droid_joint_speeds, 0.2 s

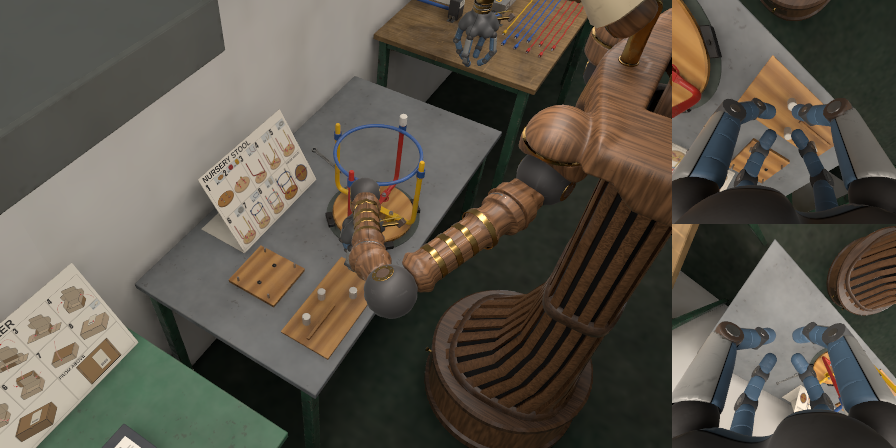R joints 83 88 -84 119 91 -96 -52, 539 -473 389, 0 0 -100, 4 100 0, 40, tips 0 -30 179, 30 0 179, 0 30 179, -30 0 179. L joints 74 83 -115 127 69 -75 54, 484 339 165, -1 -1 -100, -100 5 1, 40, tips 0 29 179, 30 0 179, 0 -30 179, -30 0 179. Torso joints 383. Base. Camera -38 1306 1579, 35 -55 -75, -84 -54 1

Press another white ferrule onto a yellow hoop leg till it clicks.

[0.00, 0.00, 0.00, 0.00, 0.00, 0.00, 0.00, 0.79, 0.000, 0.000, 0.000, 0.000, 0.000, 0.000, 0.000, 0.000, 0.000, 0.000, 0.000, 0.000, 0.06, -0.18, -0.35, -0.38, -0.27, 0.30, -0.27, 0.80, 0.000, 0.000, 0.000, 0.000, 0.000, 0.000, 0.000, 0.000, 0.000, 0.000, 0.000, 0.000, 0.000, 0.000, 0.000, 0.00]
